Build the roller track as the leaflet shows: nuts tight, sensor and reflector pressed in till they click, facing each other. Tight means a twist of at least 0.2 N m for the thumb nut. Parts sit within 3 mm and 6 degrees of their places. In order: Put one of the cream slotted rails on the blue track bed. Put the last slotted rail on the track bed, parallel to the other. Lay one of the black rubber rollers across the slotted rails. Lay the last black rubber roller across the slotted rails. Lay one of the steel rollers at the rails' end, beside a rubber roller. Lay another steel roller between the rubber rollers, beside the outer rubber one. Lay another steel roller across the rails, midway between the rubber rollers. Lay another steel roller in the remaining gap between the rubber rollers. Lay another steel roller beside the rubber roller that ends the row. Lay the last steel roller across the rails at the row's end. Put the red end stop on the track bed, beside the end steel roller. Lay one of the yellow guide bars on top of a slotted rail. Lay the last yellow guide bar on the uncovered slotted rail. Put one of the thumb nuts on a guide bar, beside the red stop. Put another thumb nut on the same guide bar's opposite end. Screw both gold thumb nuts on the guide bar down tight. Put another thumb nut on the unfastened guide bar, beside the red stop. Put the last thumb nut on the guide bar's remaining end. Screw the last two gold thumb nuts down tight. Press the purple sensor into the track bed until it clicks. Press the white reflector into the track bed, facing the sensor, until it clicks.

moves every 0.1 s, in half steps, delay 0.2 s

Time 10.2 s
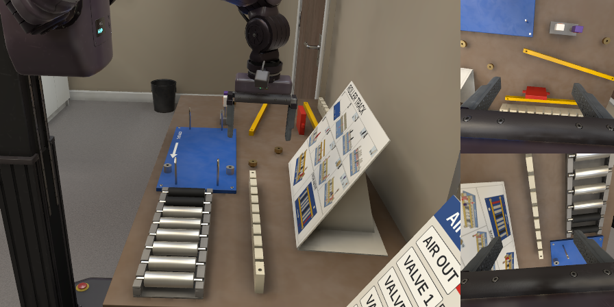C524 R522587471499600503400499502110e460496433 L527568624500600500501500600110e454483639

hold
R498498500
hold
hold
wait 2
R496498499
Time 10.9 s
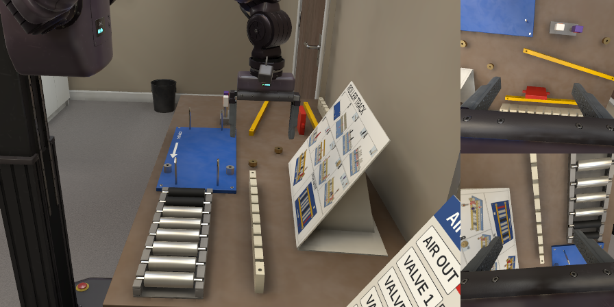C524 R523586470500600500400500501110e460495433 L527568624500600500501500600110e454483639

R494498499
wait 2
R496520499500500500460
R496544499500500500460
R496568497500500500460
R498582498e522550500
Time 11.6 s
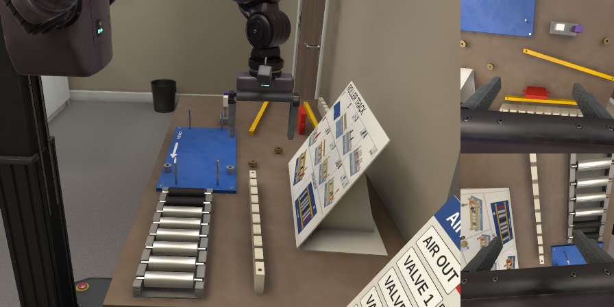C524 R522589469500600500400500501110e461497433 L527568624500600500501500600110e454483639

R498590498500500498460e522558500
R498592498500500498460e518562499
R496590497500500498467e519560506
R496582497
R496564499
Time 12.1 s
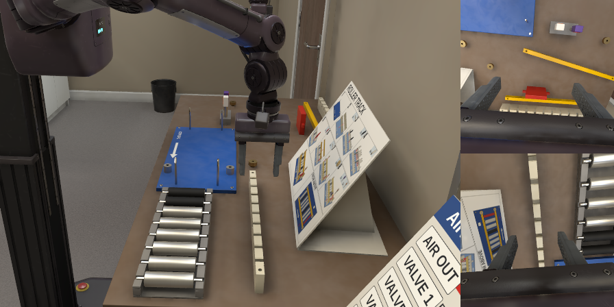C524 R522613469500600500400500501047e466512433 L527568624500600500501500600110e454483639

R496546499
R498522500
hold
R498498500
hold
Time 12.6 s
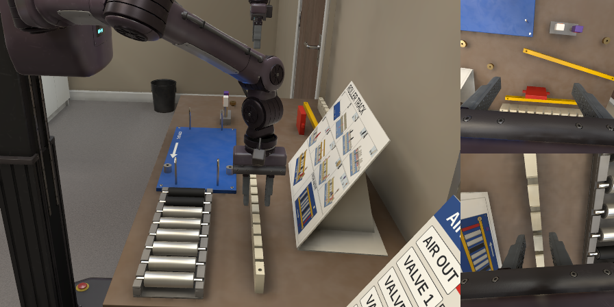C524 R522626469500600500400500501035e468517434 L527568624500600500501500600110e453483639

R498500500
R498514500
R498528502
R496534499
R496534499
R498532500
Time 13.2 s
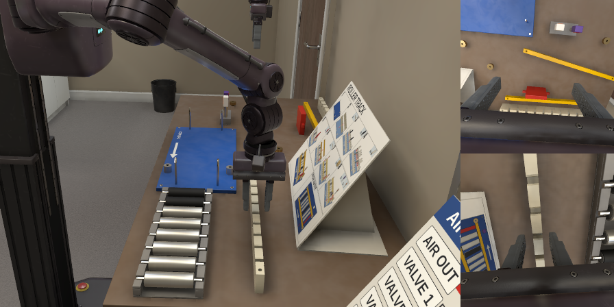C524 R522631469500600500400500501035e469520435 L527568624500600500501500600110e454483639

R498526500
R496514499
hold
hold
R498500500500500500464
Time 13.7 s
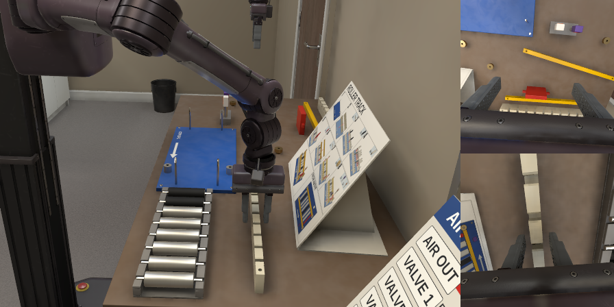C524 R522637469500600500400500501035e470524436 L527568624500600500501500600110e454483639

hold
hold
R496498499
hold
hold
hold
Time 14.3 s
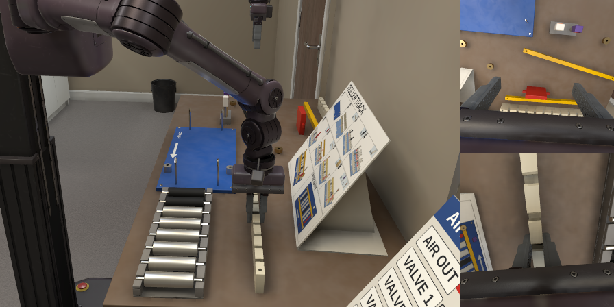C524 R522637469500600500400500501016e470524436 L527568624500600500501500600110e454483639

hold
R498470500
R495440503
R487420524e496458499
R473416548
R460430572
R454448587
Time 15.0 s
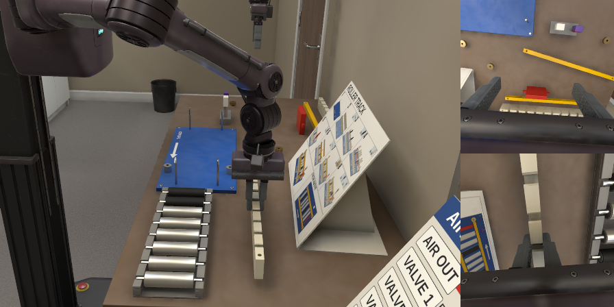C524 R520625472500600500400500501016e468516434 L527568624500600500501500600110e453484639

R451458591
R453462591500500500500
R449472592e527488542
R446480594e531492552
R446488596e532500557
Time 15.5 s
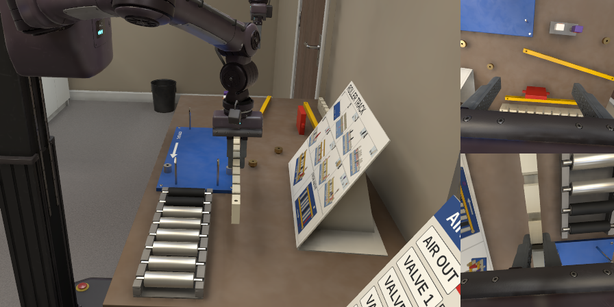C524 R508612496501600499400501502016e472512441 L527568624500600500501500600110e454483639

R446494596e533508565
R448496596e531508573
R448498596e528510578
R448496594e524510582
R446496594e518498591
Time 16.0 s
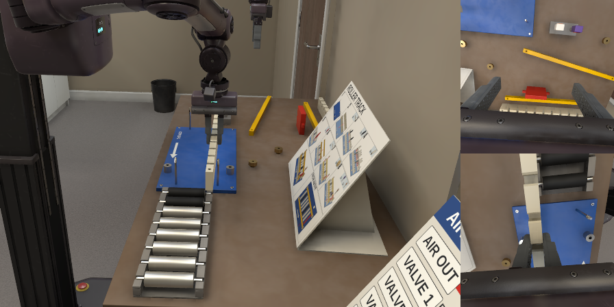C524 R494611523500600499400500502016e481513459 L527568624500600500501500600110e454483639

R446496594e511486596
R449496592e505494594
R447498592e499506595
R449498588
R461504570
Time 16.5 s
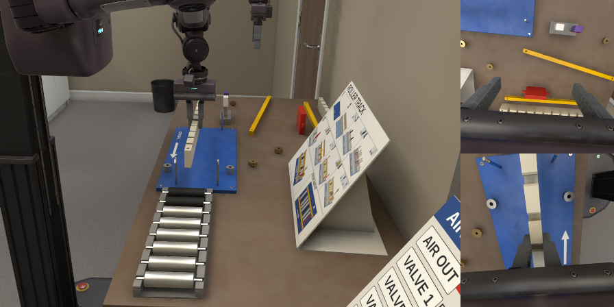C524 R480611550500600499400500502016e483512486 L527568625500600500501500600110e454483639

R471510548
R484506521
R495498503
hold
hold
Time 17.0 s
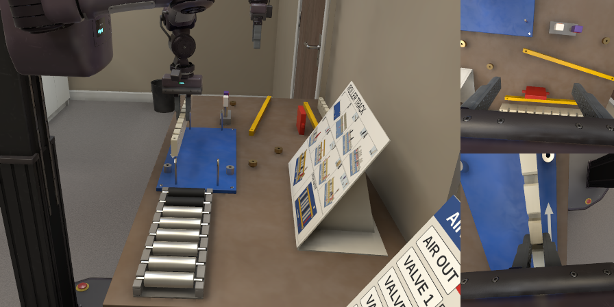C524 R472613564500600499400500501016e482515497 L527568625500600500501500600110e454483639

hold
hold
R498502498500500502500
R498508498501500504500
R499510496501500506500
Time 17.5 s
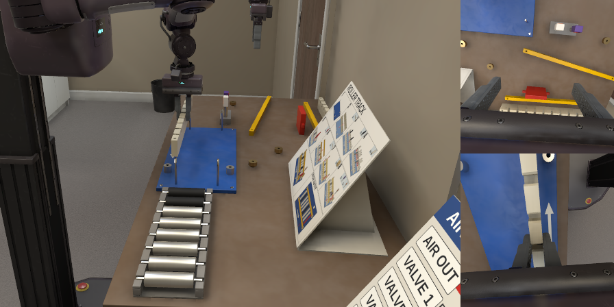C524 R472613564500600500400500501016e482516497 L527568625500600500501500600110e454483639

R501506496
R500506498500500502500
R498506500
R496502497
R496498497
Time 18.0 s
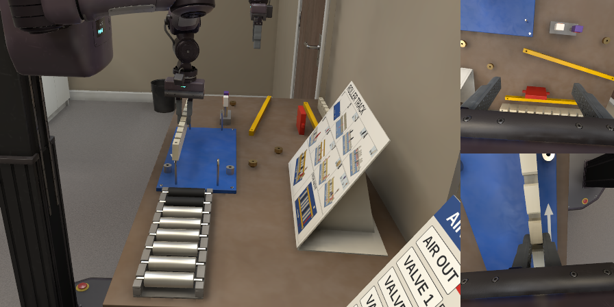C524 R473616564496600500400496501016e482518497 L527568624500600500501500600110e454483639

hold
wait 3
R499496496
hold
hold
hold
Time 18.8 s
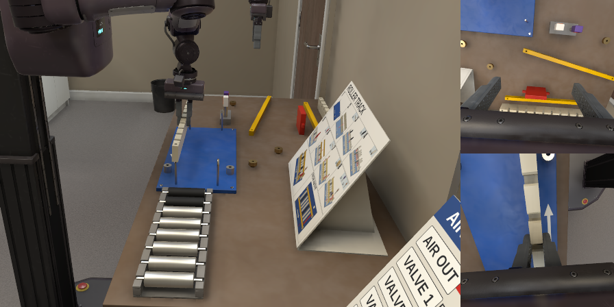C524 R473617564496600500400496501016e482518497 L527568625500600500501500600110e454483639

R498500500
R500504500
R500510498
R500512498
R500506498
hold
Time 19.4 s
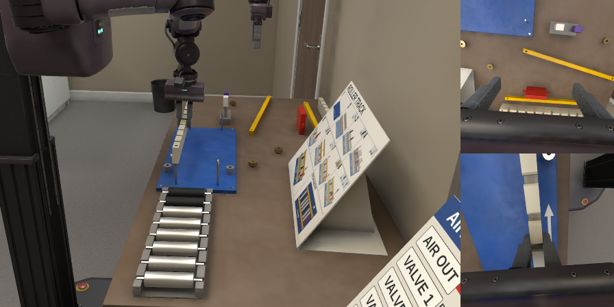C524 R473619564496600500400496501016e482520497 L527568625500600500501500600110e454483639

hold
R499506496501500494500
R496516497501500492500
R496526497501500494500
R496534497
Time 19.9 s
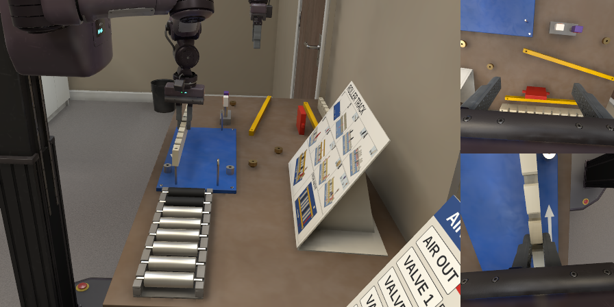C524 R473621564498600500400498501016e482521498 L527568625500600500501500600110e454483639

R496542497e497520514
R498544498
R498534498500500498500
R498520498
R498506498
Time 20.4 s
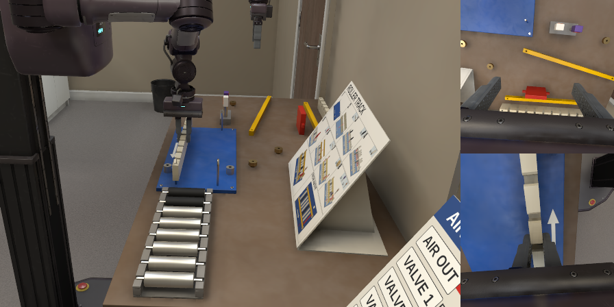C524 R473632564500600500400500501016e482527500 L527568625500600500501500600110e454483639

R498500498
hold
hold
R498500498500500500516
hold
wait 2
